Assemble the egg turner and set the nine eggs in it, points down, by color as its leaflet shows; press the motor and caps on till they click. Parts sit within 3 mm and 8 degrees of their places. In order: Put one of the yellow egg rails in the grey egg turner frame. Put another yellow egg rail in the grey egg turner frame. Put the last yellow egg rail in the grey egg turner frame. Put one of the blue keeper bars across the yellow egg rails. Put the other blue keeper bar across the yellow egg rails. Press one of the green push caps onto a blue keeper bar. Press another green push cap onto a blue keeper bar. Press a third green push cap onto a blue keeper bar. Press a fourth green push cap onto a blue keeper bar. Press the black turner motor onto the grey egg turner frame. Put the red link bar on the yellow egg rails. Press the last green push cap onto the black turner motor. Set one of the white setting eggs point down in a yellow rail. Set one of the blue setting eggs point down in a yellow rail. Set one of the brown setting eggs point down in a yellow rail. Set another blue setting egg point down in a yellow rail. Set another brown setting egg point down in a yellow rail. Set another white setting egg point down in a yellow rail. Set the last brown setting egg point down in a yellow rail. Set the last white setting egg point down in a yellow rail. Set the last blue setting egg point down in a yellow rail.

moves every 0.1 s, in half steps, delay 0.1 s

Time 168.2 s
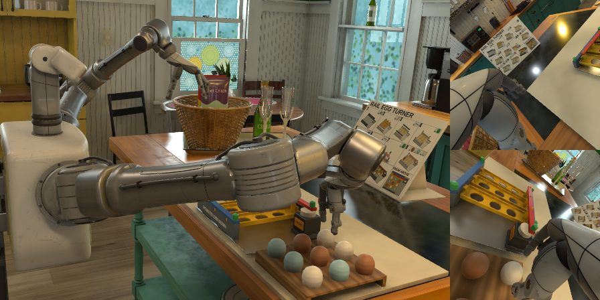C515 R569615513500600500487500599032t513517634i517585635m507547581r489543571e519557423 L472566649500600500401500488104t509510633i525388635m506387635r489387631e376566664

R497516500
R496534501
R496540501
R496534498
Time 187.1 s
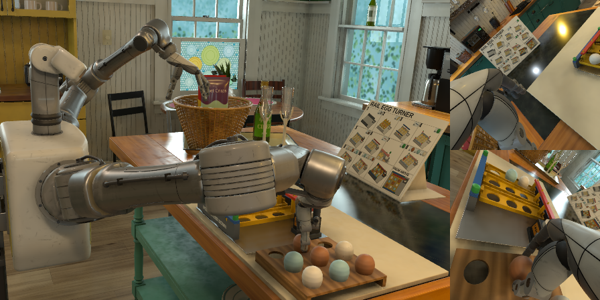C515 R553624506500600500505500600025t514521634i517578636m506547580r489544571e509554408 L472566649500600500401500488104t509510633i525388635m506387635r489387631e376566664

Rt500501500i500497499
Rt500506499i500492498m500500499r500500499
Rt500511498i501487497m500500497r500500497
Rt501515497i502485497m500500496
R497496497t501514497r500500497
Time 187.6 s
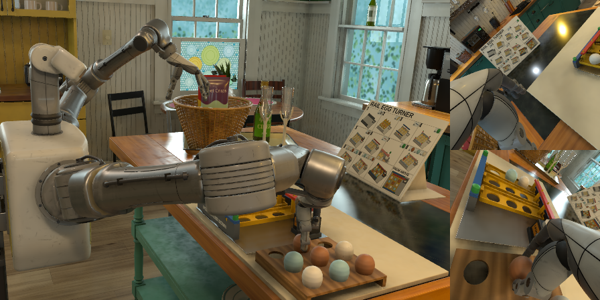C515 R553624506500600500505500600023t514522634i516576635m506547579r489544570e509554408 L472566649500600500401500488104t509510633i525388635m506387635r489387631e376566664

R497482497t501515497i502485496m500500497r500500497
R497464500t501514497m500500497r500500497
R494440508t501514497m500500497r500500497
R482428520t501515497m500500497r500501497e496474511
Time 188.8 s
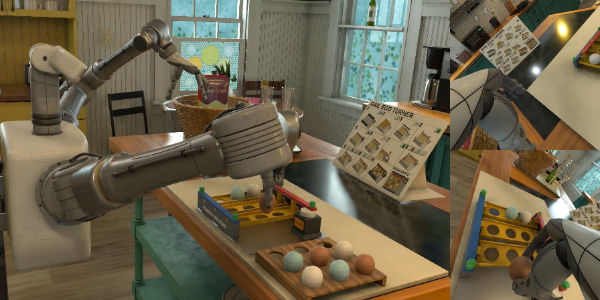C515 R532609535500600499505501600023t514522634i517575635m507548568r489547560e515543425 L472566649500600500401500488104t509510633i525388635m506387635r489387631e376566664

R433494586t501515497i502485497e523482582
R433494586t501515497e519482586
R432494584t500515497e515484591
R434496583t500515497e512488591
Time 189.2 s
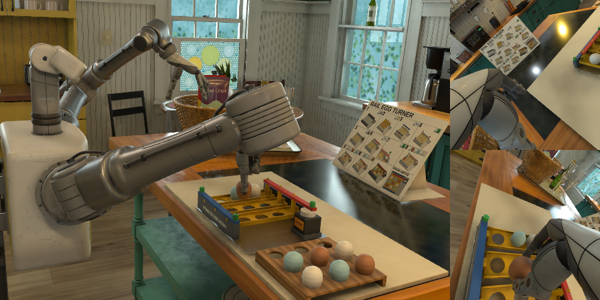C515 R518608554500600499505501600023t514522634i516575636m507549568r489547560e519538443 L472566649500600500401500488104t509510633i525388635m506387635r489387631e377566664

R443512570t500515497
R458530553t500515497
R476538528t500515497
R492534506t500515497
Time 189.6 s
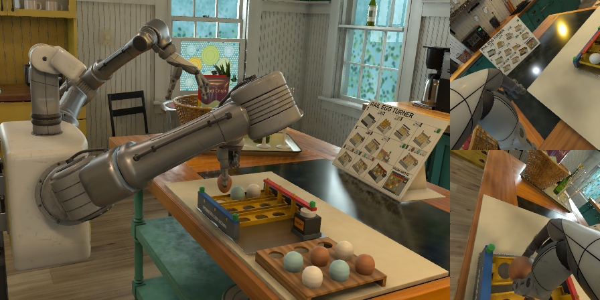C515 R506611570500600499505501600023t514522634i516575636m507549568r489547560e522538460 L472566649500600500401500488104t509510633i525388635m506387635r489387631e377566664

R500520497t500515497
Rt500515497
Rt500515497
Rt500515497
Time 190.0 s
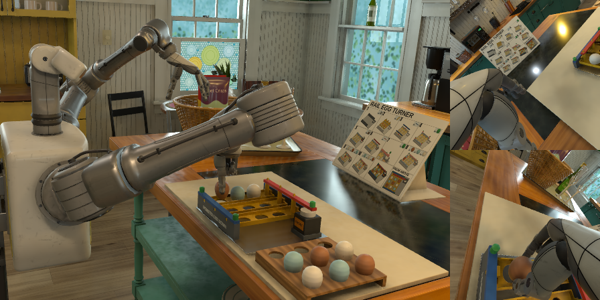C515 R505616571500600499505501600023t514522634i516575636m507549568r489547560e524541462 L472566649500600500401500488104t509510633i525388635m506387635r489387631e377566664

R499500498t500515497i502485496
R497512500t500515497
R496522501t500515497
R496526501t500515497
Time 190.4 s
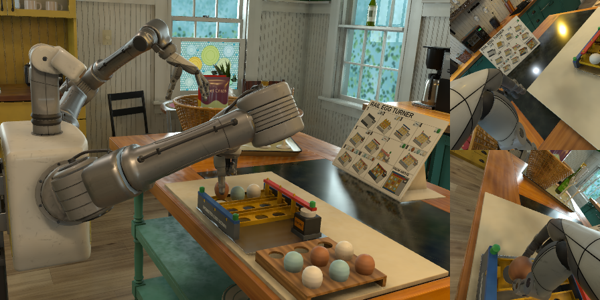C515 R505617572500600500505500600023t514522634i516575636m507549568r489547560e524542463 L472566649500600500401500488104t509510633i525388635m506387635r489387631e376566664

R497522500t500511498i502489498
R497514497t500504499i501496499
R499504496t500499500i500501500
hold
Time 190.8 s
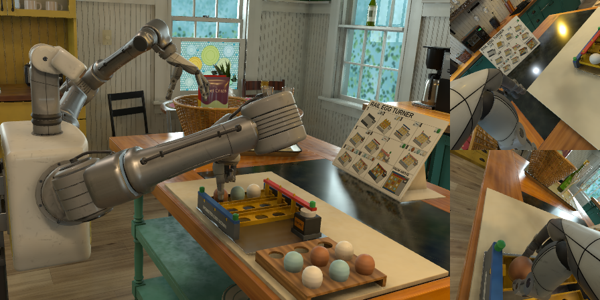C515 R504622572500600500505500600024t514521634i517575636m507549568r489547560e526546464 L472566649500600500401500488104t509510633i525388635m506387635r489387631e377566664

Rt500499500i500501500
hold
Rt500497500i500503500
Rt499495500i500507500m500499504r500499503
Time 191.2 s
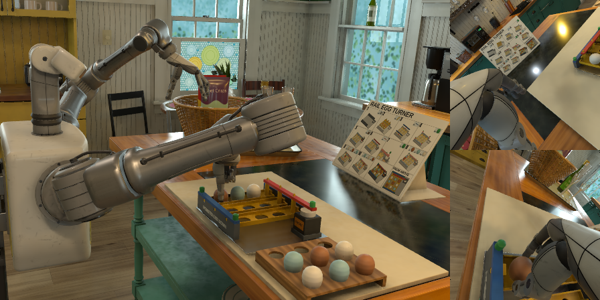C515 R504622572500600500505500600027t514520634i516577636m507549568r489547560e526546464 L472566649500600500401500488104t509510633i525388635m506387635r489387631e376566664

Rm500498507r500497507
Rt500499500m500498508r500497507
Rt500501500m500500506r500498507
Rm500500505
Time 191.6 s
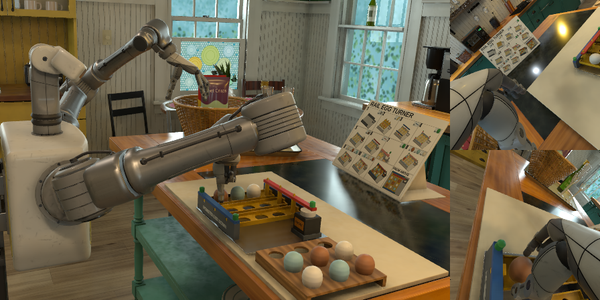C515 R504622572500600500505500600033t513516634i516584636m507547576r489544567e526546464 L472566649500600500401500488104t509510633i525388635m506387635r489387631e376566664

Rt500501500r500500503
Rm500500502
Rm500500501
R499496498
R499482498e493482501
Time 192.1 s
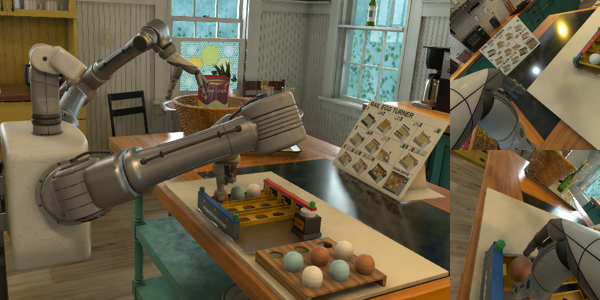C515 R504622572500600500505500600032t513517634i516584636m507547580r489544571e526546464 L472566649500600500401500488104t509510633i525388635m506387635r489387631e377566664

R501464494e486470493
R508446475e481462471
R518440456500498500500e477460447
R531458431500496500500e479476424
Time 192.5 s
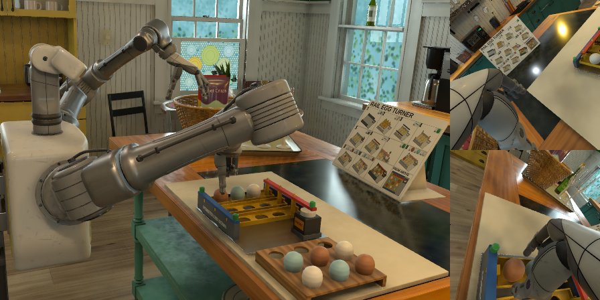C515 R506613569500600500505500600032t513517634i516584636m507547580r489544571e523540461 L472566649500600499401500488104t509510633i525388635m506387635r489387631e376566664

R542482409500494500500e482498406
R545496398500494500500e483510400
R547500397498494501500
R545502398497494500500
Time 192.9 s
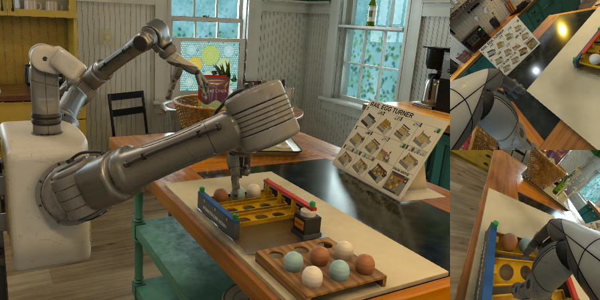C515 R514609550500600501501499600032t513517634i516584636m507547580r489544571e519538441 L472566649500600500401500488104t509510633i525388635m506387635r489387631e377566664

R547502399497494500500
R547502399497494500500
R547500399498494501500e462520420
R545500398498494501500e462520428
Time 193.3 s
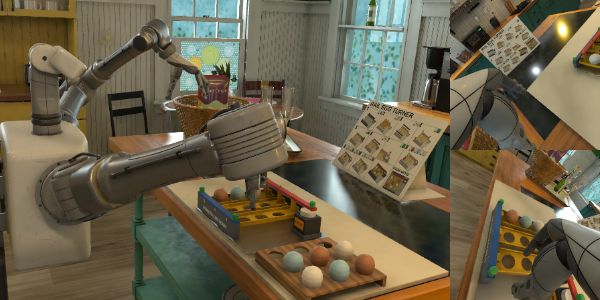C515 R524610529500600501496499600032t513517634i516584636m507547580r489544571e512544420 L472566649500600500401500488104t509510633i525388635m506387635r489387631e376566664

R545500398497494500500e462522435
R547502399497494500500e463522442
R547502399497492500500e465520451
R547500399497492500500e466514458
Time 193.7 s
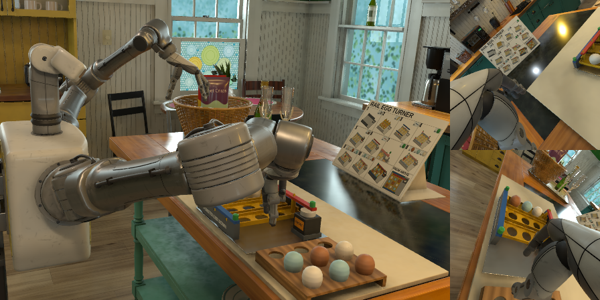C515 R534610507500600501492499600032t513517634i516584636m507547580r489544571e503548405 L472566649500600500401500488104t509510633i525388635m506387635r489387631e376566664

R547502399498494501500
R542506409498496501500
R535512422497496500500
R522522451
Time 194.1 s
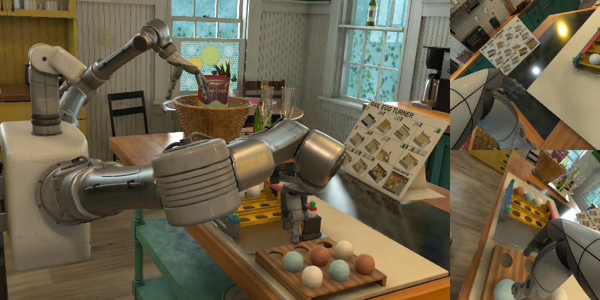C515 R544611487500600501488499599032t513517634i516584636m507547580r489544571e495552396 L472566649500600500401500488104t509510633i525388635m506387635r489387631e377566664

R509526480497498500500
R502518493
R499506498
hold
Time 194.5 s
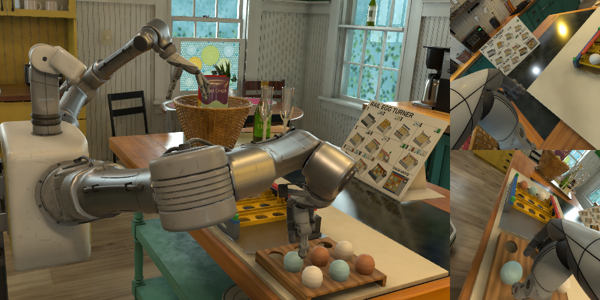C515 R546615482500600500486500599032t513517634i516584636m507547580r489544571e494553394 L472566649500600500401500488104t509510633i525388635m506387635r489387631e377566664

hold
R496516501
R493534501
R494540499
